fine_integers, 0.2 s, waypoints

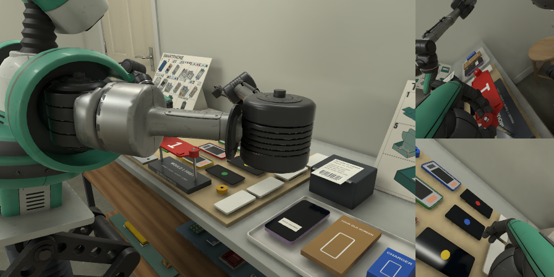R 542 -180 85, 0 -1 -100, 100 -1 0, 79, tips 15 0 125, 24 94 125, 6 93 125, -10 40 66, -22 39 60. L 352 59 123, 2 -19 -98, 1 98 -19, 18, tips 15 -29 124, 24 -62 125, 7 -62 126, -10 -39 59, -20 -38 54. Base. Camera -77 -699 437, 59 72 -37, 77 -64 -3
54174,-18021,8489,22248,22087,-106,7904,1493,-30,12455,2386,9414,12548,606,9334,12530,-988,4028,6625,-2160,3872,5983,35220,5893,12255,184,31029,-2989,1814,1542,-2903,12435,2350,-6206,12531,663,-6229,12551,-951,-3928,5936,-2032,-3844,5399,0,0,0

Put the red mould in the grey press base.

54174,-18020,8489,22247,22087,-106,7931,1513,-90,12429,2392,9417,12545,607,9351,12531,-993,4036,6557,-2141,3879,5983,35243,5890,10922,180,31028,-3018,309,1705,-4616,11943,2205,-5331,12236,617,-5345,12201,-975,-3962,5904,-1962,-3827,5402,14,2,0
